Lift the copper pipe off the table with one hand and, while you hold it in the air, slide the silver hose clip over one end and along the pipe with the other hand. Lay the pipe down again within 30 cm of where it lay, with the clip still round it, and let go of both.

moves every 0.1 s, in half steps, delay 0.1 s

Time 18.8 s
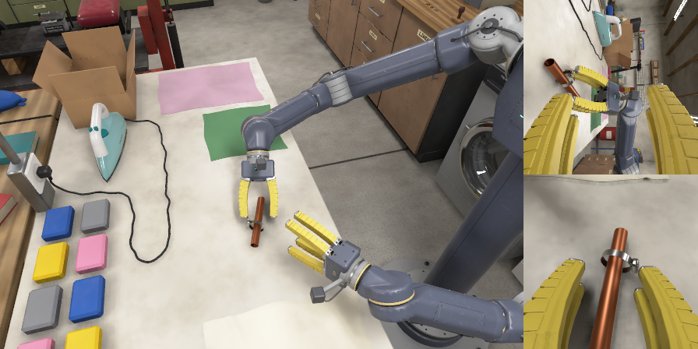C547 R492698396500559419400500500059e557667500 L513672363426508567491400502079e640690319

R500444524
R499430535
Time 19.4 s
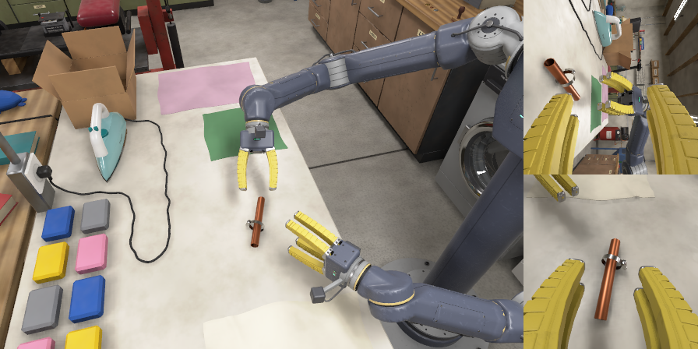C547 R492679406499559420400500500059e556658510 L513672363426508567491400502079e640690319

R501484513
hold
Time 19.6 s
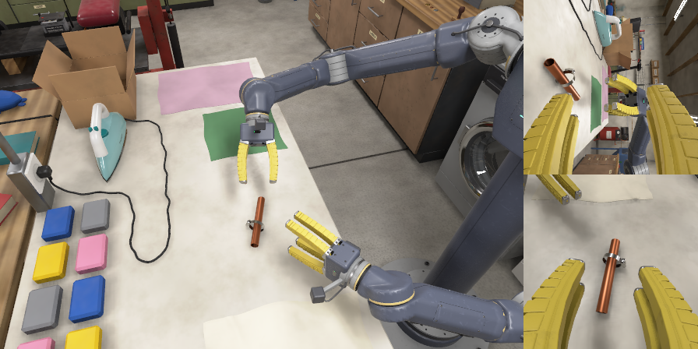C547 R492676409500559420400500500059e556655513 L513672363426508567491400502079e640690319

hold
hold
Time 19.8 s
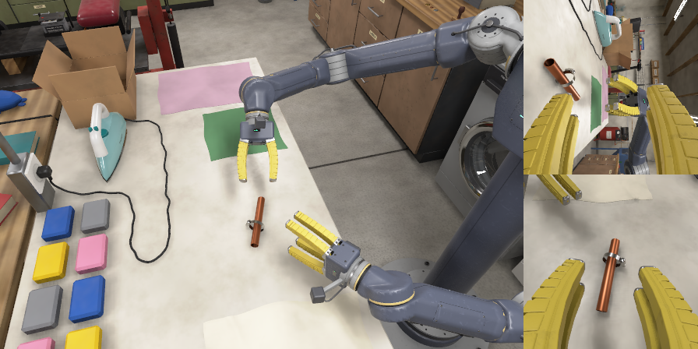C547 R492676409500559420400500500059e556655513 L513672363426508567491400502079e640690319

hold
hold
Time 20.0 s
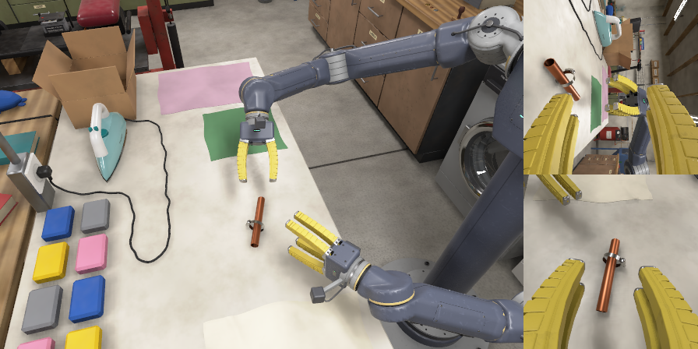C547 R492676409500559420400500500059e556655513 L513672363426508567491400502079e640690319

hold
hold
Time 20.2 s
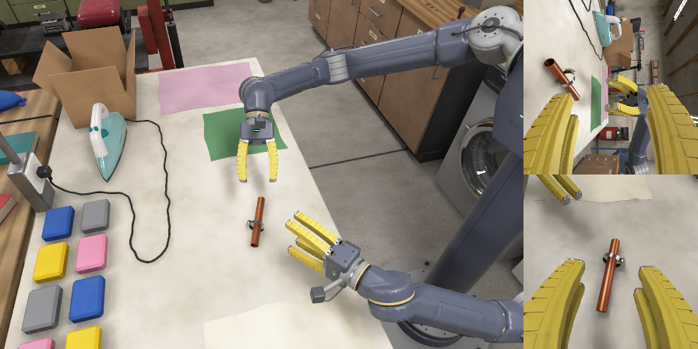C547 R492676409500559419400500500059e556655513 L513672363426508567491400502079e640690319

hold
hold
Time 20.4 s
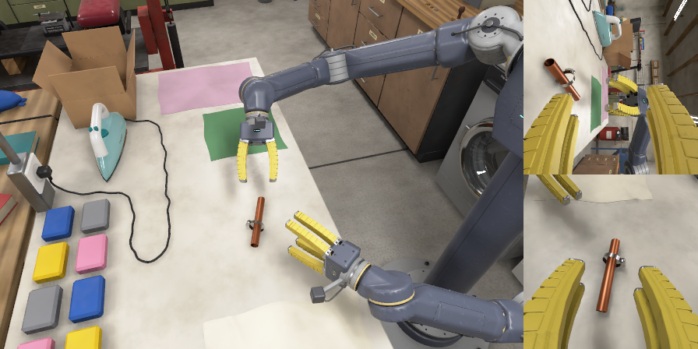C547 R492676409500559419400500500059e556655513 L513672363426508567491400502079e640690319

done
